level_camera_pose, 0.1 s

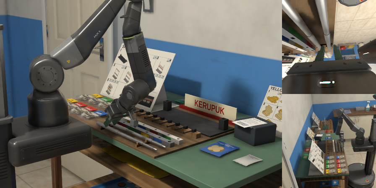R -119 563 1662, -45 71 54, -77 -1 -63, 30. Base. Camera 617, 0 26 97, 100 -1 0
R470641666455571554423499437030 B500500500

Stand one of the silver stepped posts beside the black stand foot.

R470645666
